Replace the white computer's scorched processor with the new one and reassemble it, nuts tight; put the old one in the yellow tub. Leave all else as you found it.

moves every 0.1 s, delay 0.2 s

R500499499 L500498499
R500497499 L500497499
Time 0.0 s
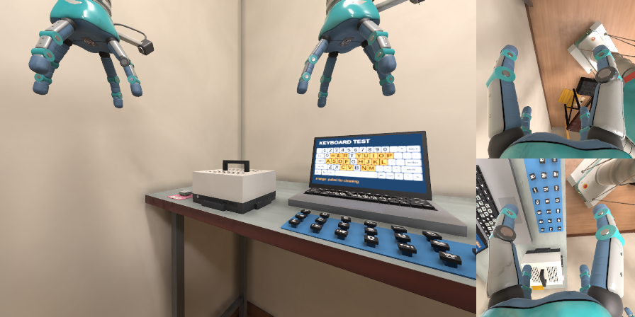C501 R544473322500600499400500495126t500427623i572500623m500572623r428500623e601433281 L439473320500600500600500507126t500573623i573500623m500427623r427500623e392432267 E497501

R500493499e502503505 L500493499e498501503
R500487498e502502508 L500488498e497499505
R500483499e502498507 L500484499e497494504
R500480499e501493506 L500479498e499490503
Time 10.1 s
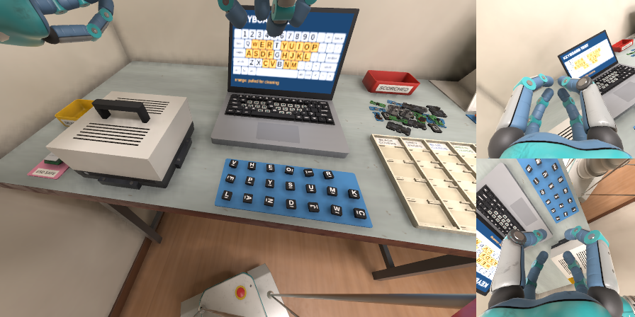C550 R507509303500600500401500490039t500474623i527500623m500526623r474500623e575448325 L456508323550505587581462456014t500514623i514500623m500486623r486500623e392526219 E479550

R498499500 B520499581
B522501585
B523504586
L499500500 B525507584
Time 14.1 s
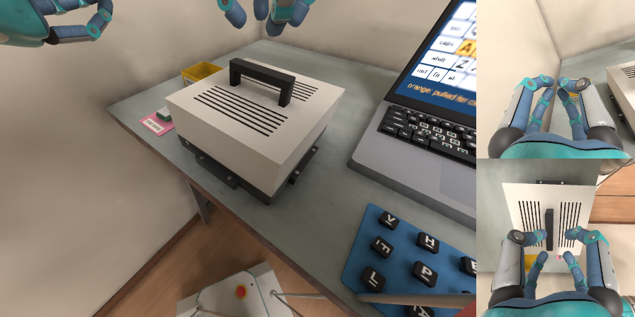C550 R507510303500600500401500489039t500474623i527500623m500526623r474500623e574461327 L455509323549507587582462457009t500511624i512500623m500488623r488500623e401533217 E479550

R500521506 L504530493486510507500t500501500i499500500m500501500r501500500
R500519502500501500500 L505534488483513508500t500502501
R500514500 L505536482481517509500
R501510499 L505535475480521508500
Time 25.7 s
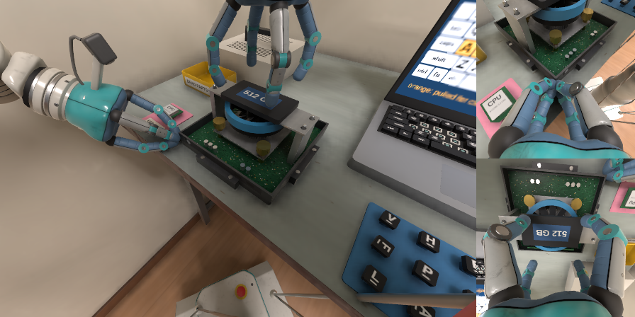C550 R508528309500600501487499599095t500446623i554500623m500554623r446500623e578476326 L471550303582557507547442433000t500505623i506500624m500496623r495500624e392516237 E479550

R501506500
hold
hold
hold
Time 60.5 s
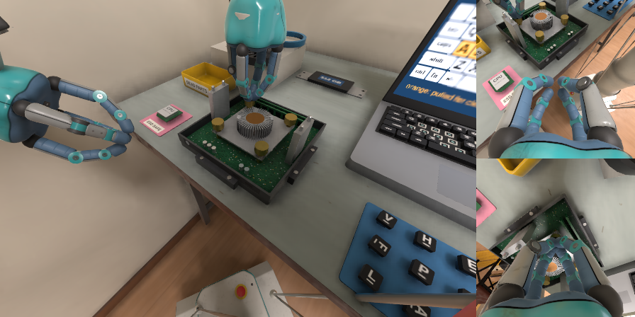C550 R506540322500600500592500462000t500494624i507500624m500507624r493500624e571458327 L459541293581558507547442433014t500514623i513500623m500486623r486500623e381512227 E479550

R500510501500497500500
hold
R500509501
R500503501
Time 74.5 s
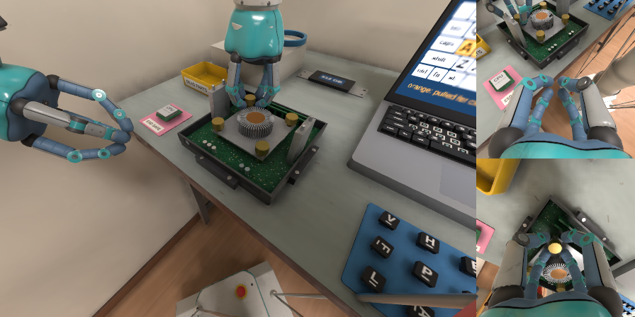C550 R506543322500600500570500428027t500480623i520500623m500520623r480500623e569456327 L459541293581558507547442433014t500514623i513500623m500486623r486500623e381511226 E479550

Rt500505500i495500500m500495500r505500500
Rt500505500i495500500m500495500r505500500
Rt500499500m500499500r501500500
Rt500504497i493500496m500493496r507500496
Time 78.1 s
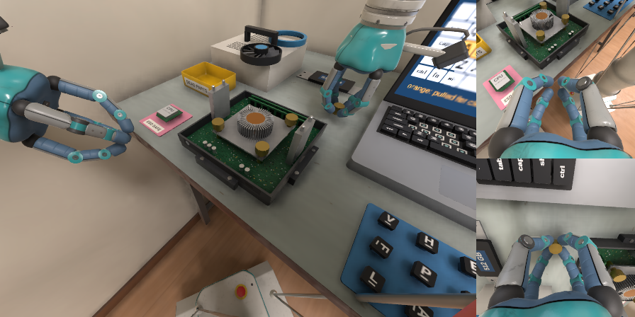C550 R548548322500600500401500489013t500487622i513500623m500513623r486500623e608454315 L459541293581558507547442433014t500514623i513500623m500486623r486500623e381512226 E479550

hold
hold
Rt500508496i488500493m500488494r512500494
Rt500503499i496500498m500496498r504500498
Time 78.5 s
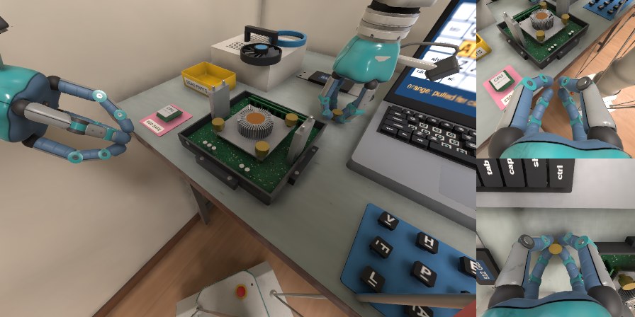C550 R548551321500600500400500491013t500487622i513500623m500513623r486500623e608456315 L459541293581558507547442433014t500514623i513500623m500486623r486500623e381512226 E479550

Rt500499500i501500500m500501500r499500500
Rt500498500i502500500m500502500r498500500
Rt500497500i503500500m500503500r497500500
Rt500496500i504500500m500504500r496500500
Rt500495500i505500500m500504500r496500500
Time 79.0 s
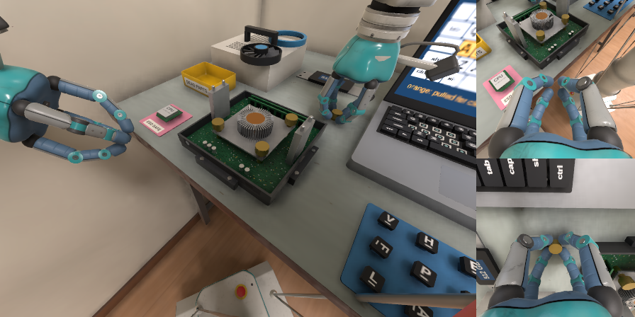C550 R548551321500600500400500491017t500485623i515500623m500516623r484500623e608456315 L459541293581558507547442433014t500514623i513500623m500486623r486500623e381512226 E479550

hold
Rm500502500r498500500
hold
Rm500501500
R500497499
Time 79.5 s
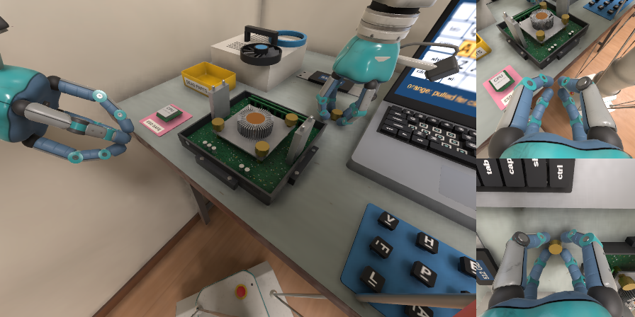C550 R548551321500600500400500491027t500479623i520500623m500520623r480500623e608457315 L459541293581558507547442433014t500514623i513500623m500486623r486500623e381512226 E479550

R500494500
R501489500
R500485499500501500500
R498479497500506500500
R494474495500514500500
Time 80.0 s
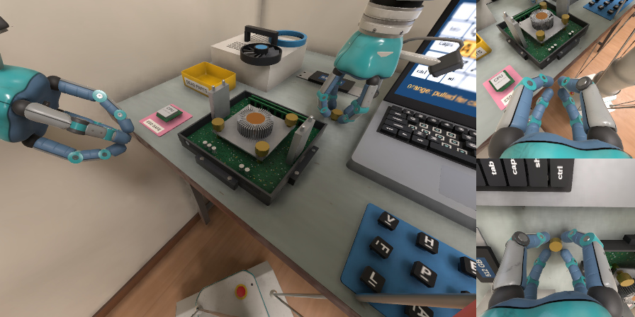C550 R549549322500600500400500491027t500479623i520500623m500520623r480500623e608455315 L459541293581558507547442433014t500514623i513500623m500486623r486500623e381512226 E479550

R486472489500524500500
R478474482499532500500
R472479478499538500500e478493511
R469485476499543500500e471496514
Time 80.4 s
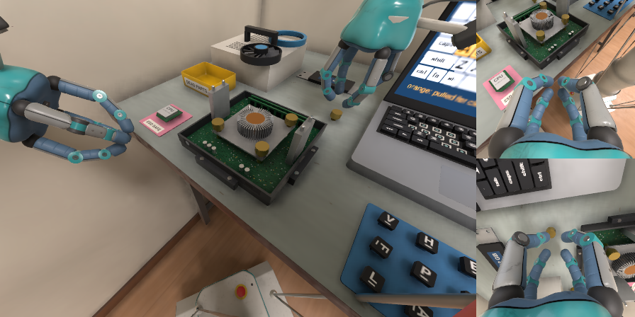C550 R545539319500600501401500512027t500479623i520500623m500520623r480500623e608451314 L459541293581558507547442433014t500514623i513500623m500486623r486500623e381512226 E479550

R469488476500545500500e469499515
R470489477500545500500e468500514
R470489477500545500500
R470489477499545500500
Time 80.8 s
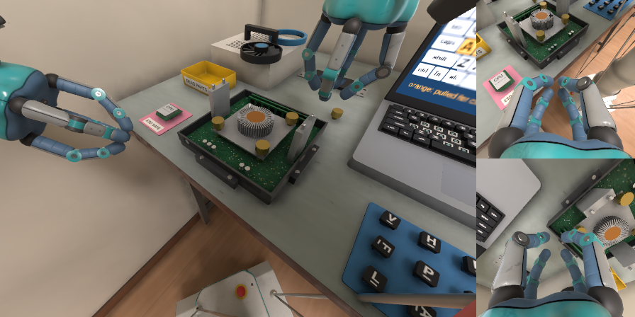C550 R532531309500600500426500567027t500479623i520500623m500520623r480500623e597449319 L459540293581558507547442433014t500514623i513500623m500486623r486500623e381511226 E479550

R469491476499544500500
R469494476500541500500
R473502479500534501500
R479510484500526501500e468509503
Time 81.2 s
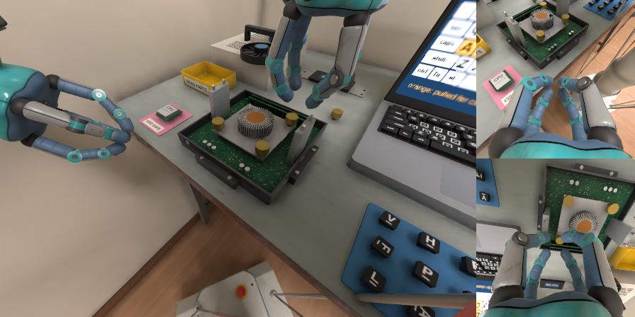C550 R518527300501600500484501599027t500479623i520500623m500520623r480500623e581449324 L459540293581558507547442433014t500514623i513500623m500486623r486500623e381511226 E479550

R488515490500519500500
R495515495500512500500
R499509498500506501500
hold
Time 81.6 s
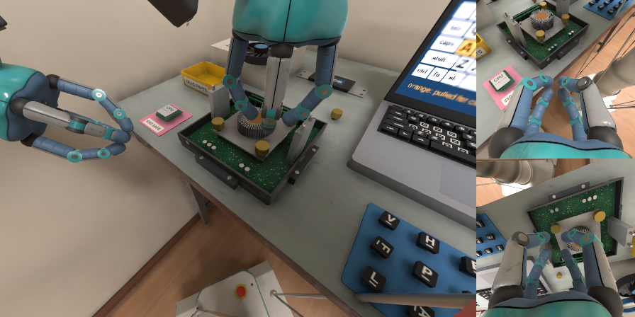C550 R509531293500600500525500597027t500479623i520500623m500520623r480500623e567453326 L459540293581558507547442433014t500514623i513500623m500486623r486500623e381511226 E479550

R501499499500500500500
hold
Rt500503500i496500500m500496500r504500500
R500500500t500504500i495500500r505500500
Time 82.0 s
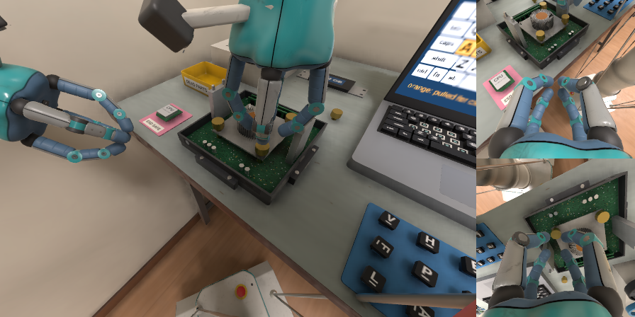C550 R508534292500600500530500595027t500479623i520500623m500520623r480500623e567455327 L459540293581558507547442433014t500514623i513500623m500486623r486500623e381511226 E479550

R500501500t500504500i495500500m500496500
R500502499t500504500i495500500m500495500r505500500
R500502499t500504500i495500500m500495500r505500500
R500502499t500504500i495500500m500495500r505500500
R500503499t500504500i495500500m500495500r505500500
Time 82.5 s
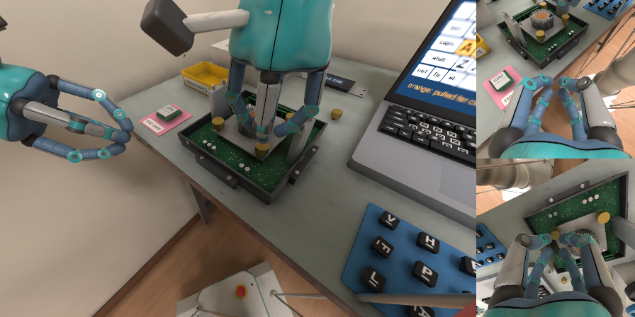C550 R508534292500600500530500596019t500484623i515500623m500516623r484500623e566456327 L459541293581558507547442433014t500514623i513500623m500486623r486500623e381511226 E479550

R500503499t500504500i494500500m500495500r505500500
R500503500t500504500i494500500m500495500r505500500
R500503500t500504501i494500500m500495500r506500500
R500502499t500504500i494500499m500494499r506500499
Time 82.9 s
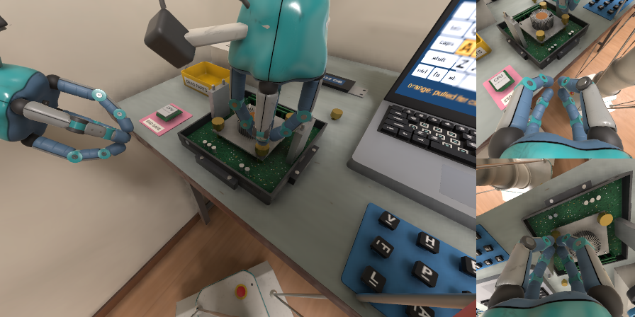C550 R508536292500600500530500596008t500489623i510500624m500511623r490500623e566457327 L459540293581558507547442433014t500514623i513500623m500486623r486500623e381511226 E479550

R500502499t500505500i495500499m500494499r505500499
R500502499t500503499i494500498m500495498r505500498
R500501499t500506497i490500495m500491496r509500496
R500502499
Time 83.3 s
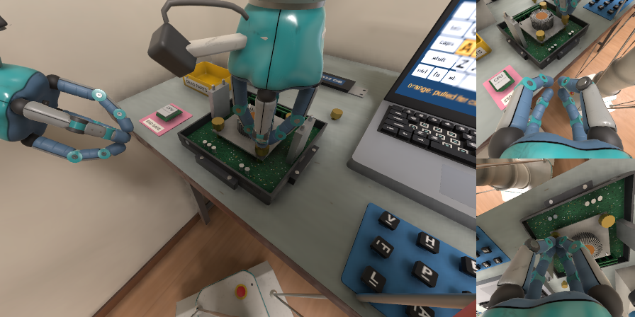C550 R508538292500600500530500596003t500492624i507500625m500508625r493500625e566458327 L459540293581558507547442433014t500514623i513500623m500486623r486500623e381511226 E479550

R500508500t500506497
R500514500500496500500
R501513499500475500500
R501513500500453500500r509500496e493500500
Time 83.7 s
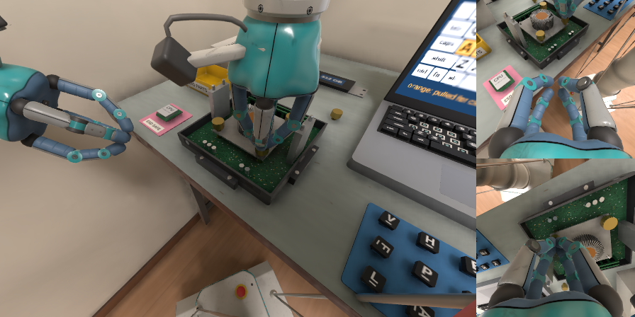C550 R508540292500600500530500596001t500492624i506500625m500507625r494500625e565459327 L459540293581558507547442433014t500514623i513500623m500486623r486500623e381511226 E479550

R501513500499443499500t500505497i492500496m500492496r508500496e491497499
R501513500500441499500e493499500
R501513500500441499500e493501500
R501513500499440499500e491500499
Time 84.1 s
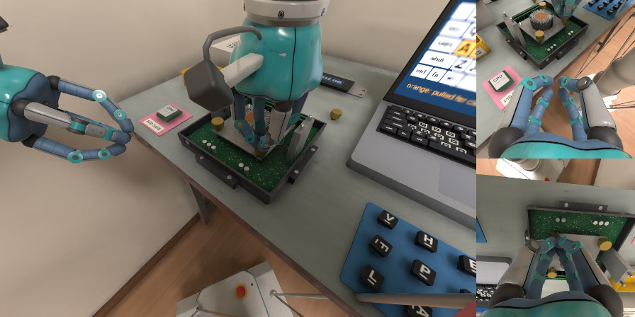C550 R508540293500600501472499596001t500492624i506500624m500507624r494500624e564456327 L459541293581558507547442433014t500514623i513500623m500486623r486500623e381512227 E479550

R501513501499440499500m500493496e491497499
R501513501500440500500
R501513501500440500500i493500496
R500513501500444499500i492500496
